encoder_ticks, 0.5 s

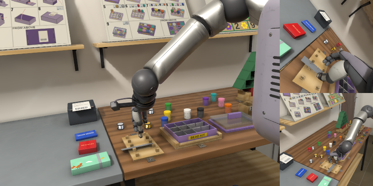R joints 113 -11 52 92 -105 -61 118, 473 141 70, -1 -1 -100, 99 -15 -1, 32, tips 13 17 104, 20 61 106, 6 62 106, -8 34 55. Torso joints 764. Base. Camera -138 321 367, 92 -29 -26, -32 -95 -7
3328,1927,2635,3091,852,1356,3386,32,13,17,104,20,61,106,6,62,106,-8,34,55,764,0,0,2048

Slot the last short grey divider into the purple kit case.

3297,1912,2604,3084,783,1418,3378,32,13,17,105,20,62,106,6,62,106,-9,34,55,764,0,0,2048
